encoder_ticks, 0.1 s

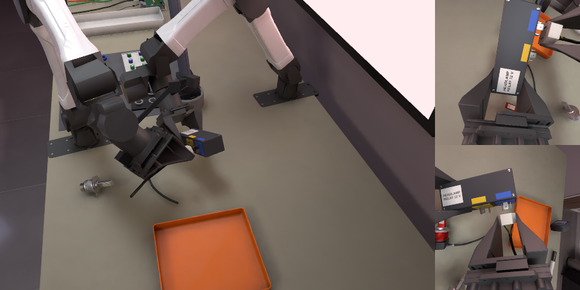R joints 14 -11 127 34 59 90, 334 -101 139, 29 60 -75, 84 21 49, 31. L joints 85 32 93 59 141 -80, 256 -63 93, 78 11 -62, 20 -98 7, 48. Camera 878 -241 699, -67 26 -69, 36 93 1
2210,1923,3493,2438,2722,3075,31,3010,2413,3102,2714,3657,1133,48

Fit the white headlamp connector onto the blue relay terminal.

2221,1922,3495,2431,2730,3084,21,3010,2413,3102,2714,3657,1133,37
